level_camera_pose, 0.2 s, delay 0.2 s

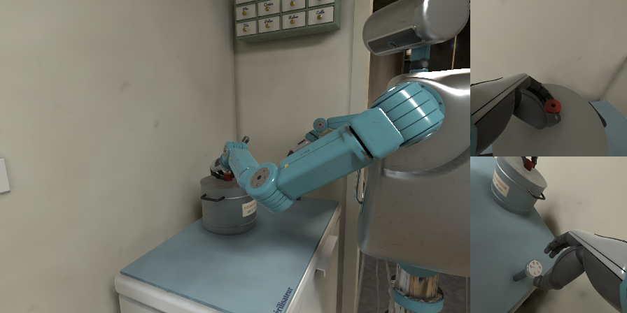R 294 326 1326, 0 100 -1, -99 0 10, 54, tips 15 12 124, 24 81 126, 6 81 126. L -41 287 1078, 29 68 67, 92 -1 -39, 27, tips 15 -25 124, 21 -67 125, 4 -67 125. Base. Camera 504, -1 19 98, 100 4 0
R573582582500600499401500510054t500500500i500500500m500500500 L490572520529568567592499461027t500500500i500500500m500500500 B500500500

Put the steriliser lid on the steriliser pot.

R574582582500600499401500510054 L490572520529569567592499461035t500505500i500495500m500496500
